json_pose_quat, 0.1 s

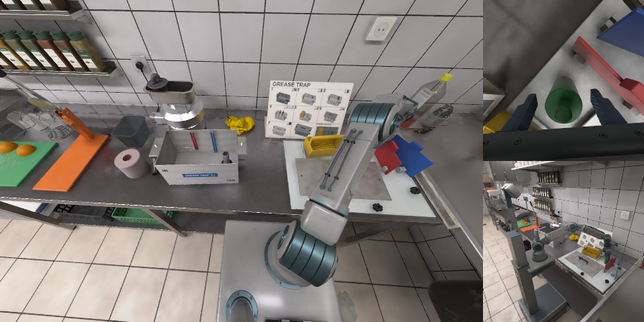R 595 -471 88, 11 -11 -99, -68 -73 0, 77. Base. Head 3 54. Camera -3 153 706, 58 3 -81, 5 -100 0
{"arm": {"position": [0.595, -0.471, 0.088], "rotation": [0.030, 0.928, -0.363, 0.071], "gripper": 0.077}, "base": [0.000, 0.000, 0.000], "head": [0.050, 0.948]}

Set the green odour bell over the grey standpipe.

{"arm": {"position": [0.595, -0.471, 0.087]}}
